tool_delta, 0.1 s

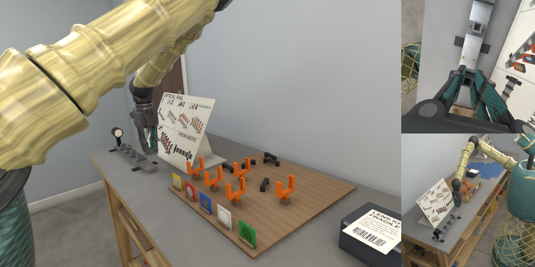R -224 320 906, -1 100 -2, 83 2 56, 21. Base. Camera 1284, -2 30 95, 100 8 0

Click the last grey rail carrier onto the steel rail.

R536494512500501498479 B500500500
